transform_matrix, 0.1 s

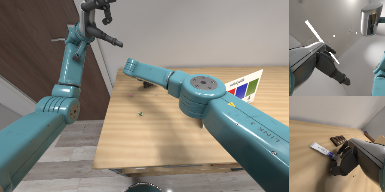R 685 -18 801, 18 -5 -98, 47 -87 13, 18, tips 17 24 107, 17 70 108, 6 44 74. L 551 101 1139, -20 -97 -14, 28 8 -96, 71, tips 16 12 123, 16 -105 124, 6 -42 77. Base. Head 3 47. Camera 220 4 1201, 68 3 -73, 5 -100 0
right matrix: 0.865 0.468 0.181 0.685 0.483 -0.874 -0.047 -0.018 0.136 0.129 -0.982 0.801; gripper: 0.018; thumb: 0.017 0.024 0.107; index: 0.017 0.070 0.108; middle: 0.006 0.044 0.074
left matrix: -0.939 0.278 -0.201 0.551 0.233 0.085 -0.969 0.101 -0.253 -0.957 -0.144 1.139; gripper: 0.071; thumb: 0.016 0.012 0.123; index: 0.016 -0.105 0.124; middle: 0.006 -0.042 0.077
base: 0.000 0.000 0.000
head: 0.051 0.820

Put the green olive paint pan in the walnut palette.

right matrix: 0.865 0.468 0.182 0.685 0.483 -0.874 -0.047 -0.018 0.137 0.129 -0.982 0.802; thumb: 0.017 0.023 0.106; middle: 0.006 0.044 0.075
left gripper: 0.066; thumb: 0.015 0.006 0.124; index: 0.016 -0.099 0.125; middle: 0.006 -0.044 0.075
